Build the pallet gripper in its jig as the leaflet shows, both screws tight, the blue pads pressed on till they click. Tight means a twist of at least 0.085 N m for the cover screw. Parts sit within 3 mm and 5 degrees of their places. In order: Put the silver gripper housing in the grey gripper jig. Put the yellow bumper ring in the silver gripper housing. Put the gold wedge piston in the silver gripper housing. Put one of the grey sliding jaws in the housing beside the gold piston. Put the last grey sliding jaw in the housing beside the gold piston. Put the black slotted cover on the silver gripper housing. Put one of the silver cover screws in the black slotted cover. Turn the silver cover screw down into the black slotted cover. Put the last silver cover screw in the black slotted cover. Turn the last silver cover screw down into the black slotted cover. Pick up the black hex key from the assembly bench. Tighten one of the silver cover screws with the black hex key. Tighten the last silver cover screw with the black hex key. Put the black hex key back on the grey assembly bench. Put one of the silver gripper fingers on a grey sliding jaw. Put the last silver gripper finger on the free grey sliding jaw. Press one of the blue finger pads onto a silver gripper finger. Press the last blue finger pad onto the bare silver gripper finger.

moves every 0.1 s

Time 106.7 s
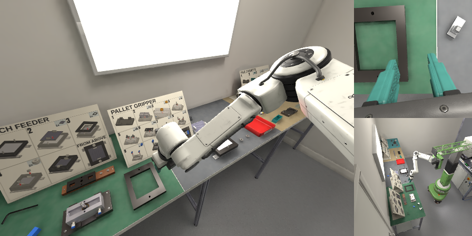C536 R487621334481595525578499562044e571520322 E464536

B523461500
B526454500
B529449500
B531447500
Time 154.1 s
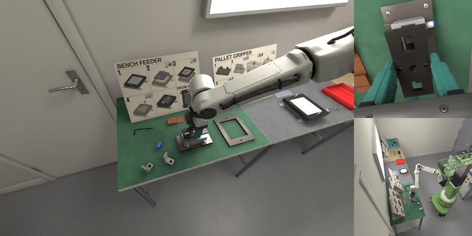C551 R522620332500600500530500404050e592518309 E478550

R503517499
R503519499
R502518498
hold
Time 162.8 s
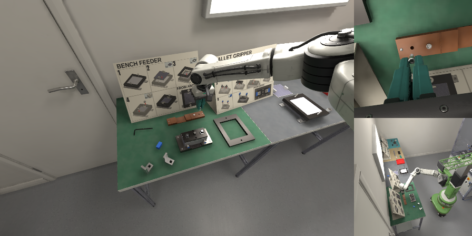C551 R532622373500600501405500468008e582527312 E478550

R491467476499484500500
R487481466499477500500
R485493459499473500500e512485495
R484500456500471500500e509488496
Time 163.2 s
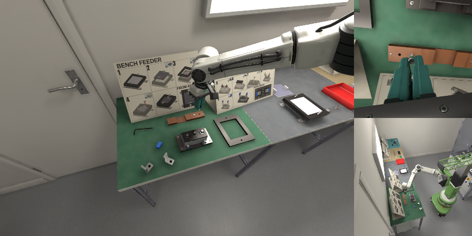C551 R528613360500600500419501441008e588517310 E478550

R483500456500470500500e506490497
R484500457499471500500e506493497
R486501461499473500500e501495499
R489508469499480500500
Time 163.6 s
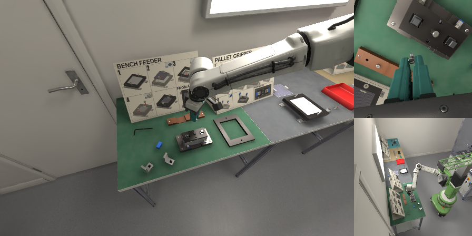C551 R521613342500600500451501413008e590514309 E478550

R492514479500486500500
R496516489
R499513496
R500507500500500501500
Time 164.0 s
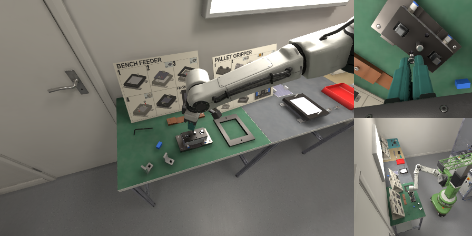C551 R519619336500600500462501407008e589517310 E478550

hold
hold
hold
R501503500
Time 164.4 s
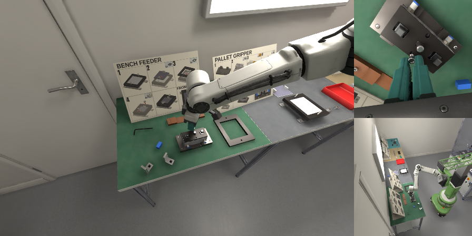C551 R519619337500600500462500407008e589518310 E478550

R501505500
R501506500
R500505500
R500503500
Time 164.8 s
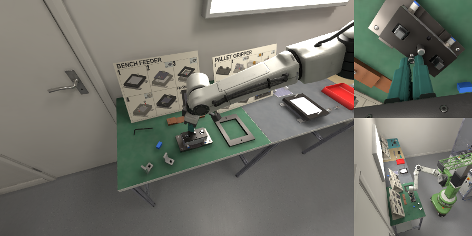C551 R519622337500600500462500407008e589520310 E478550

hold
hold
R500503500
R500505500
R500504500
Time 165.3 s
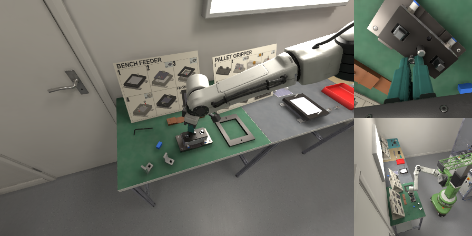C551 R519623337500600500462500407008e589521310 E478550

hold
hold
R501501502500524500500e500500500
R503500503500549500500
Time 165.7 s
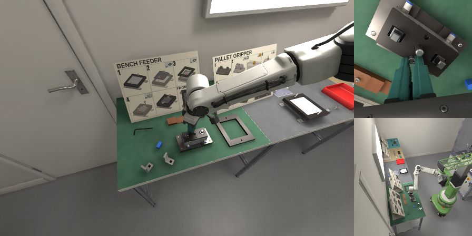C551 R519623337500600500442500418008e589521310 E478550

R504500503500560500500e506507498
R504500503500561500500e506507498
R505500502500561500500e506507498
R505500501500561500500e508509497
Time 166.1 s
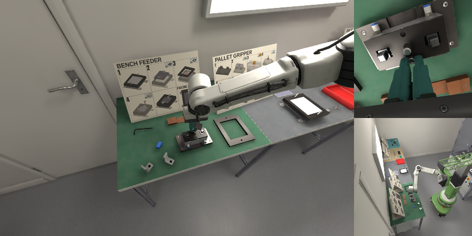C551 R521624338500600500400500494008e592525309 E478550

R505500499500560500500e506509498
R504500499500556500514e507508497
R503500499500536500506e503505499
R501500500500514500500
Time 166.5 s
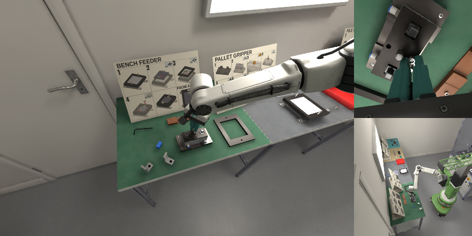C551 R523623338500600500417500556011e594527308 E478550

hold
R500500500500496500500
R498501500500475500500
R496502501500453500500e493496503
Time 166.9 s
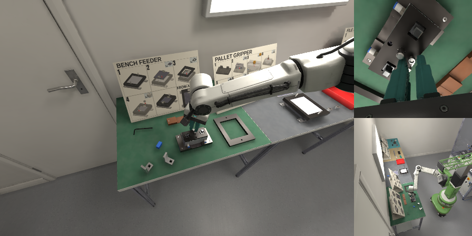C551 R522623338500600500406500535014e594527309 E478550

R495501500500441500500e491491504
R495500499500439500500e492490504
R496499499500439500500
R496499498500440500500
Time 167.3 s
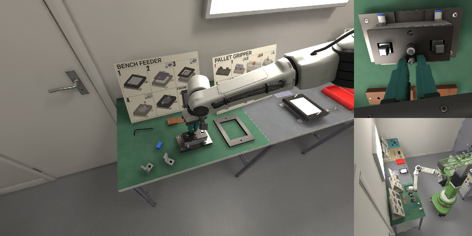C551 R520625338500600500414500449014e590524310 E478550

R497500497500440500500
R497500496500443500486e493488502
R498500497500464500500
R499499499500486500500
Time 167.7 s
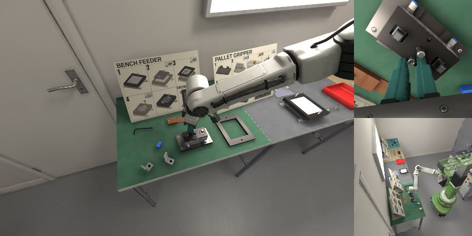C551 R519624337500600500462500408014e588520311 E478550

hold
hold
hold
R501500501500504500500
